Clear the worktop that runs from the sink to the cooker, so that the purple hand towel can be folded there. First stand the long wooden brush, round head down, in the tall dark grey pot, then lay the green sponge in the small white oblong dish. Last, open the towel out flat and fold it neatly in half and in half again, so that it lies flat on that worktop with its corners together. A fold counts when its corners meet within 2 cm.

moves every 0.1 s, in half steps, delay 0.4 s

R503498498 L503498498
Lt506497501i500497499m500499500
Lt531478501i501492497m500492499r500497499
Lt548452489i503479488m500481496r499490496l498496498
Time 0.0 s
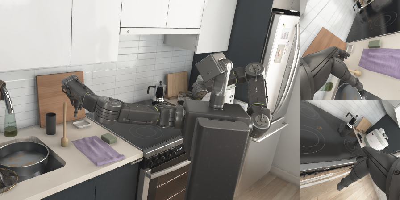C519 R580653654500600500499500600081t513490603i518589604m503590605r489590602l476588586e649579620 L427646594500600500501500400081t513510603i518411604m503411605r489410602l476412586e474609516

Lt542431472i504474481m500470487r497477488l495492494
Lt509426460i504477481m500472483r496474483l492487488
Lt489447468i502488488m500485489l492488488
Lt484471482i501496496m500491492r499493493l495494494
Lt493491493m501496497l498497497
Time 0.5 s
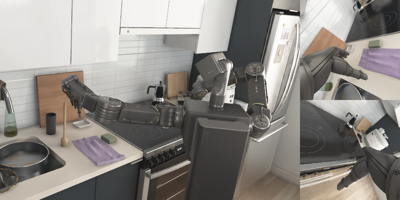C519 R580653654500600500499500600081t513490603i518589604m503590605r489590602l476588586e650579620 L428646595500600500501500400076t543491604i519402600m503401604r489406601l476411585e474609516

Lt496497499i499515509m501507505r500504503l499500499
Lt501502502i498536510m501531514r501519511l501507504
Lt501503504i498544502m500547508r502536510l503524508
Lt506505503i498532494m500544498r503542503l505535503
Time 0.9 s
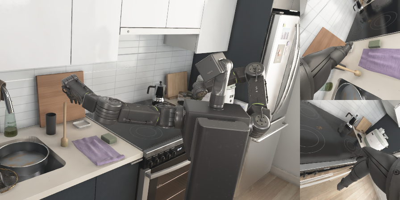C519 R580653654500600500499500600081t513490603i518589604m503590605r489590602l476588586e650579620 L428646595500600500501500400026t554417564i522382585m503375589r486381585l468400576e474609516

Lt502502501r502531495l504530497
Lt502502500i500505497r501516495l502517495
Lt500501501m500503498r500506497
Lt500501501i500501499r500503498l501503498
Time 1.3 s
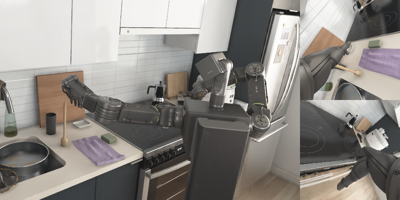C519 R580653654500600500499500600081t513490603i518589604m503590605r489590602l476588586e650579620 L428646595500600500501500400000t552416564i520417595m504403600r487401595l469410581e474609516

L498500497503494498500l501502498
L491502493506486494500
L484504489512476488500
L479508485514468485500
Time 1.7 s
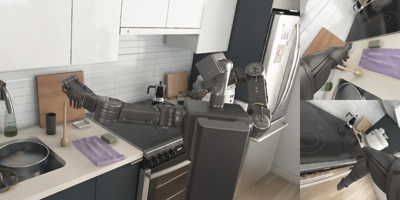C519 R580653654500600500499500600081t513490603i518589604m503590605r489590602l476588586e650579620 L428646595500600500501500400000t554419566i520432589m504429594r489432590l473440579e474609516

L475510485516462481500
L475510485518458480500
L474508488520456479500
L475508489520456479500
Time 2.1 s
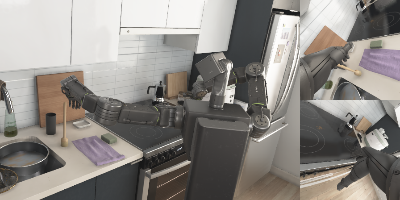C519 R580653654500600500499500600081t513490603i518589604m503590605r489590602l476588586e650579620 L426646594503600503506502400000t554419567i519432588m504429593r489434589l474442577e475609516

L476506491518456480500
L477506493519456481500
L479506496519456481500
L480506498522456482500
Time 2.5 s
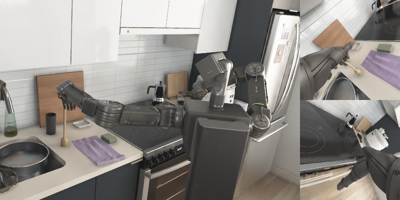C519 R580653654500600500499500600081t513490603i518589604m503590605r489590602l476588586e650579620 L422648593512598514528510405000t554419567i519432588m504429593r489434589l474442577e476611513

L482504501522456482500
L483504503522456482500
L484502505523456484500e510480494
L485502507523456484500e510474497
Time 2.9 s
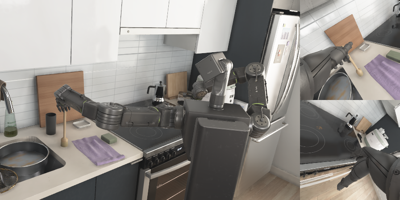C519 R580653654500600500499500600081t513490603i518589604m503590605r489590602l476588586e650579620 L418649592518594527552515416000t554419567i519432588m504429593r489434589l474442577e477612511

L489502509524456486500e510474497
L489502509524456486500e507474500
L488502512526458489500e507472503
L489502513528458488500
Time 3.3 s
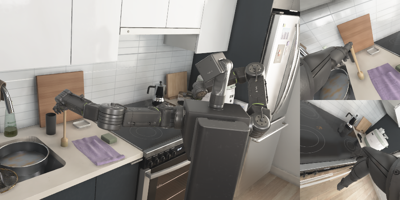C519 R580653654500600500499500600081t513490603i518589604m503590605r489590602l476588586e650579620 L415650593519588543572517433000t554419567i519432588m504429593r489434589l474442577e479611509

L490502515532460490500
L491504517533462489500
L491504517535464493500
L491506517537464492500
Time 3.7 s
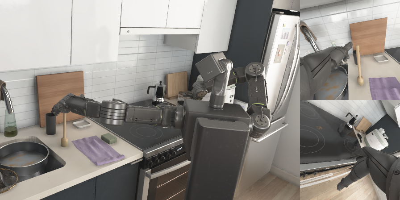C519 R580653654500600500499500600081t513490603i518589604m503590605r489590602l476588586e650579620 L413651596514580558587518454000t554419567i519432588m504429593r489434589l474442577e480607509

L491508517540466492500
L493510516543470493500e484514512
L492510514545474497500e483536503
L494510513546476496500e481558500
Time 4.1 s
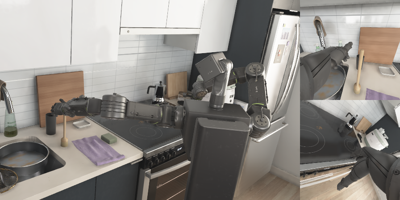C519 R580653654500600500499500600081t513490603i518589604m503590605r489590602l476588586e650579620 L410651599504568573596519477000t554419567i519432588m504429593r489434589l474442577e480602511

L493512511547478497500
L492514510549482496500
L492514510549486496500
L491516508549488496500
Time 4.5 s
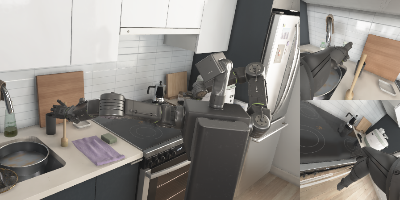C519 R580653654500600500499500600081t513490603i518589604m503590605r489590602l476588586e650579620 L408652603492550586598518498000t554419567i519432588m504429593r489434589l474442577e478603513

L490516506551492495500
L490518503552494497500
L489518502552496497500
L491518501549498496500
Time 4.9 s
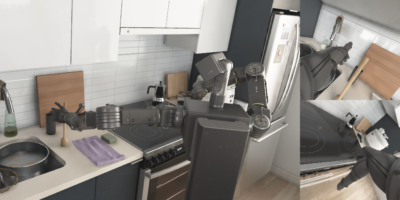C519 R580653654500600500499500600081t513490603i518589604m503590605r489590602l476588586e650579620 L406653605483527595598514513000t554419567i519432588m504429593r489434589l474442577e476616511

L491516501545498497500
L494514501536500497500
L498510501525500499500
L500504500513500499500
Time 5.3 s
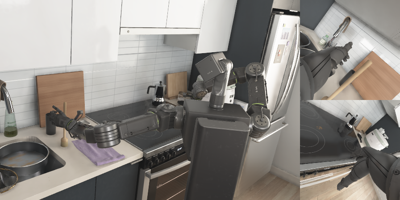C519 R580653654500600500499500600081t513490603i518589604m503590605r489590602l476588586e650579620 L404655606480503598598508520000t554419567i519432588m504429593r489434589l474442577e476634511

hold
hold
hold
hold
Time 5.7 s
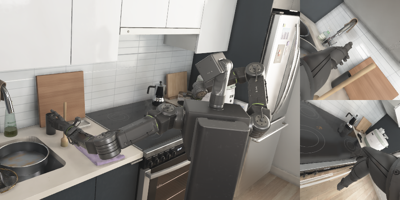C519 R580653654500600500499500600081t513490603i518589604m503590605r489590602l476588586e650579620 L403657606479479596598501521000t554419567i519432588m504429593r489434589l474442577e477646514

hold
L502496496
L504494495e503506498
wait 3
L503498501
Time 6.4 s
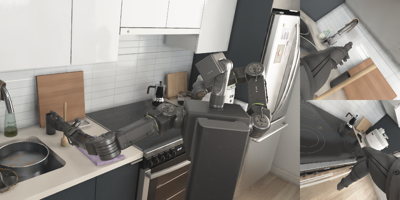C519 R580653654500600500499500600081t513490603i518589604m503590605r489590602l476588586e650579620 L403658606479477595598500522000t554419567i519432588m504429593r489434589l474442577e477647515

L505496516
L506492534
L508488551
L508486560
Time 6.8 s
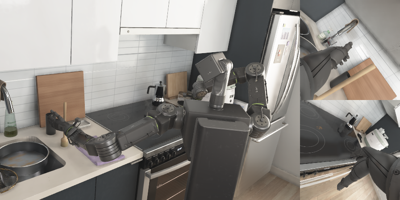C519 R580653654500600500499500600081t513490603i518589604m503590605r489590602l476588586e650579620 L403657606479477595598500522000t554419567i519432588m504429593r489434589l474442577e477647514

L510486559
L511486554
L513486548
L515488540
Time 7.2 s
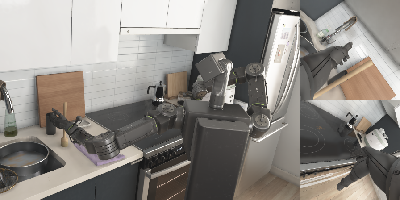C519 R580653654500600500499500600081t513490603i518589604m503590605r489590602l476588586e650579620 L403656611479477595598500522000t554419567i519432588m504429593r489434589l474442577e476647517

L511492526
L508494514
hold
Li500507497m500508497r501507497l501505497
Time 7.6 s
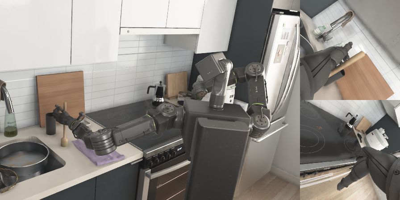C519 R580653654500600500499500600081t513490603i518589604m503590605r489590602l476588586e650579620 L405654621479477595598500522000t554419567i519432588m504429593r489434589l474442577e472646522

Li500511494m500512494r501512493l501509494
Li500511494m500512493l501509494
Li500509493m500510492r500510492l501508494
Li500508492m500509491r500508492l501506493
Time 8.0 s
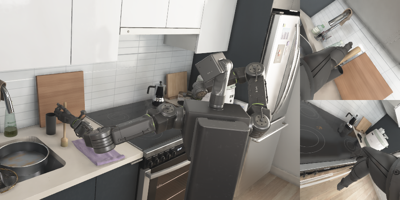C519 R580653654500600500499500600081t513490603i518589604m503590605r489590602l476588586e650579620 L406654623479477595598500522000t554419567i519433588m504430593r489434589l474443577e470645525

Li500507492m500508491r500507491l500505493
Li500506492m500507491r500506491l500504492
Li499505491m500506490r500505491l500503492
Li499505491m500506490r500505491l500504492
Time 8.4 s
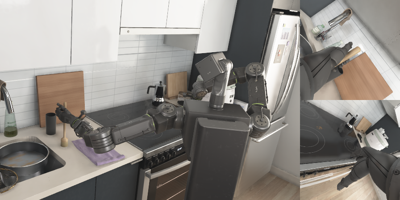C519 R580653654500600500499500600081t513490603i518589604m503590605r489590602l476588586e650579620 L406654623479477595598500522000t554419567i519446579m504445583r490448580l475454569e470645525

Li500505491m500505490r500505490l500504492
Li500502496m500505490r500505490l500503492
Li501500500m500501498r500501498l500500501
Li500500499m500500499r500500499l501500500
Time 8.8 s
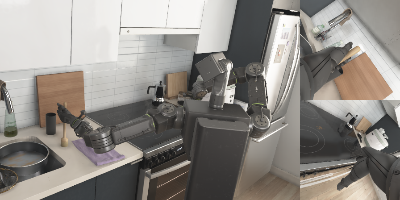C519 R580653654500600500499500600081t513490603i518589604m503590605r489590602l476588586e650579620 L406654623479477595598500522000t554419567i519454568m504454571r490456568l475459558e470645525

Lm500500499r500500499
Li500501497r500500498l500500499
Li500501496m500500497r500500497l499500499
Li500501496m500500496r500500497
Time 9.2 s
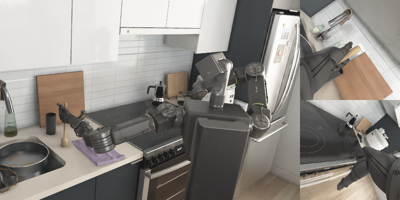C519 R580653654500600500499500600081t513490603i518589604m503590605r489590602l476588586e650579620 L406654623479477595598500522000t554419566i519457565m504458562r490461559l475462553e470645525

Li500501496r500500497l500500499
Li500501495m500500495r500500496l500500498
hold
Li500501495m500500495r500500496l500500498
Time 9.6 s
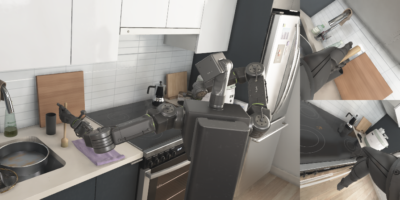C519 R580653654500600500499500600081t513490603i518589604m503590605r489590602l476588586e650579620 L406654623479477595598500522000t554419566i519458563m504458561r490461557l475462553e470645525

Ll500500498
Lm500500495r500500496
Li500501495l500500498
Lm500500495
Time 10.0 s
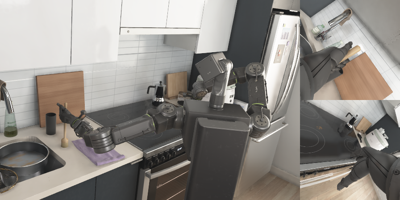C519 R580653654500600500499500600081t513490603i518589604m503590605r489590602l476588586e650579620 L406654623479477595598500522000t554419566i519459562m504459559r490461555l475463551e470645525

L502484496r500500496
L502460496l500500498
L502428496i500501495m500499495
L503398498r500499496
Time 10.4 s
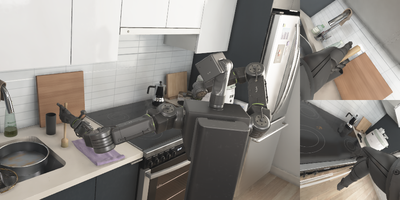C519 R580653654500600500499500600081t513490603i518589604m503590605r489590602l476588586e650579620 L406654623479477595598500522000t555419566i518460561m504460558r490463553l476463550e470645525

L500378500m500499495l500500498e496454489
L497368507i501500495r500499496e492452498
L483374522m500499495
L464392545503498501500r500499496
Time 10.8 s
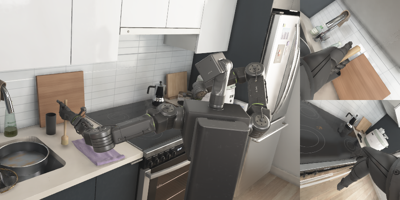C519 R580653654500600500499500600081t513490603i518589604m503590605r489590602l476588586e650579620 L405648623479477595598500522000t554419566i518461561m504461557r490464553l476464549e470644524

L442420567503494501500l500500498
L427450584503492501500i500500495m500499495r500499496
L418474593500492500500
L416486597500490500500r500499496l500499498
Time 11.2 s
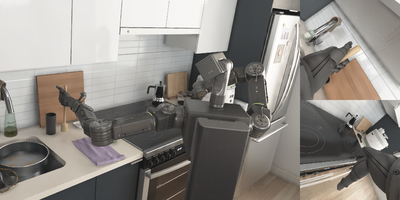C519 R580653654500600500499500600081t513490603i518589604m503590605r489590602l476588586e650579620 L404628625479477595598500522000t554419566i519462560m504462557r490464552l476465548e469636522

L416492597500490500500i500500494m500499494
L418494593500490500500r500499496
L427496584500492500500l500499498
L442496567500492500500r500498495
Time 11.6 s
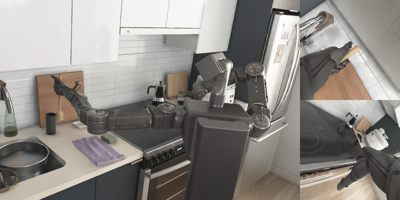C519 R580653654500600500499500600081t513490603i518589604m503590605r489590602l476588586e649579620 L392620638476477594597500524000t554419565i519462560m504462557r490465552l476465547e463630537

L461496547
Ll500499498
hold
Lr500498495
